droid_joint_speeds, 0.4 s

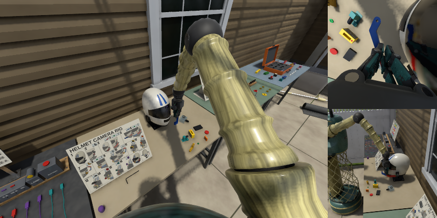R joints 119 4 -6 84 5 -35 45, 842 -316 984, 0 -1 -100, 82 57 -1, 6. Torso joints 825. Base. Head -15 40. Camera 133 -21 1683, 74 -20 -64, -26 -97 0

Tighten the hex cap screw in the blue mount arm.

[-0.01, -0.05, -0.05, -0.01, 0.11, 0.00, 0.22, 1.00, 0.000, 0.000, 0.000, 0.000, 0.00, 0.00]
